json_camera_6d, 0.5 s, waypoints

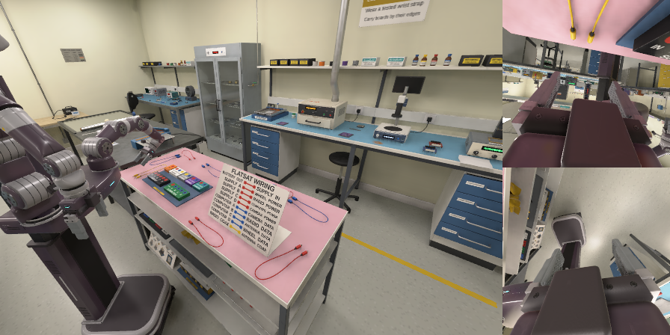R -525 186 695, 3 88 47, 1 47 -88, 94. L -812 -40 1522, -50 81 -29, 77 27 -57, 94. Base. Camera 773, -3 -88 -47
{"right": {"position": [-0.525, 0.186, 0.695], "rotation": [0.999, -0.032, -0.007, 0.009, 0.472, -0.882], "gripper": 0.094}, "left": {"position": [-0.812, -0.040, 1.522], "rotation": [0.385, 0.515, 0.766, 0.774, 0.273, -0.572], "gripper": 0.094}, "base": [0.000, 0.000, 0.000]}

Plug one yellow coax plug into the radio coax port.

{"right": {"position": [-0.525, 0.186, 0.695], "rotation": [0.999, -0.032, -0.007, 0.009, 0.473, -0.881], "gripper": 0.094}, "left": {"position": [-0.813, -0.003, 1.539], "rotation": [0.399, 0.518, 0.757, 0.762, 0.272, -0.588], "gripper": 0.048}, "base": [0.000, 0.000, 0.000]}
